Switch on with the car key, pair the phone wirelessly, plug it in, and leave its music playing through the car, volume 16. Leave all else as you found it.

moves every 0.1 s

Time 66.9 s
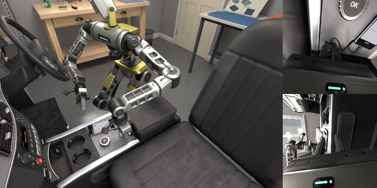C540 R419667404529533410458589519030e367649516 L481671369511599507446500584015e535605404

L506500503
L506500503501499499500
hold
hold
hold
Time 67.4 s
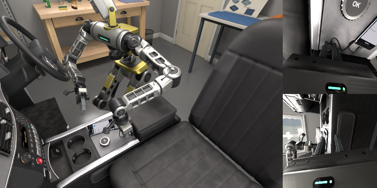C540 R419667404529533410458589519030e367649516 L482671369510599507445500583015e536605405

L506501503502500497500
L508501504
L510501506502500496500
L512501507503499495500
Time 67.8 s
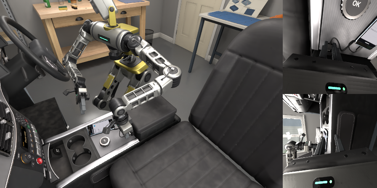C540 R419667404529533410458589519030e367649516 L482671369510599507445500583015e536605405

L512502507
L512502508503500495500
L511502507503500495500
L510502506
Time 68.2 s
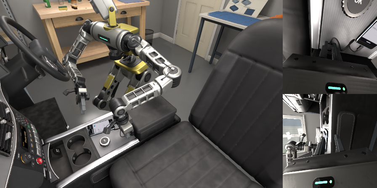C540 R419667404529533410458589519030e367649516 L483671370512599507445500583015e536605405

L507501504502500497500
L504501502501500499500
L502500501
L502500500501500499500
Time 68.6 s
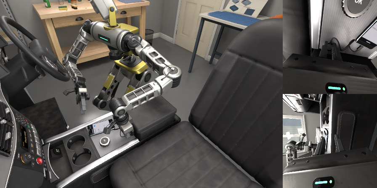C540 R420667404529533410458589519030e367649516 L483671370512599508444500583015e536605405

L501500500
hold
L501500500500500500500
hold
L501500500
L501500500500500500515
hold
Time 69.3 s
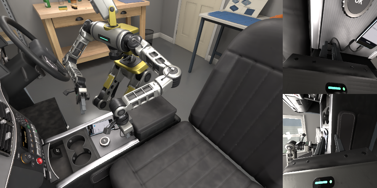C540 R419667404529533410458589519030e367649516 L483671370511599508444500583015e536605405

L500499500
L497496500
L496491498
L494481496
